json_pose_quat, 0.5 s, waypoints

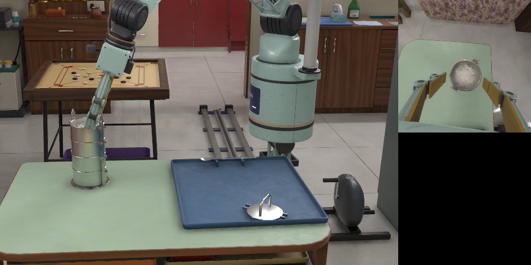R 877 608 220, 34 -7 -94, -23 -97 -1, 118. Base. Camera 997 2350 785, -24 -91 -34, -97 25 1
{"arm": {"position": [0.877, 0.608, 0.220], "rotation": [0.015, 0.978, -0.115, 0.174], "gripper": 0.118}, "base": [0.000, 0.000, 0.000]}

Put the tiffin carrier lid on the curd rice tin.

{"arm": {"position": [0.780, 0.667, 0.224], "rotation": [0.002, 0.984, -0.026, 0.177]}}
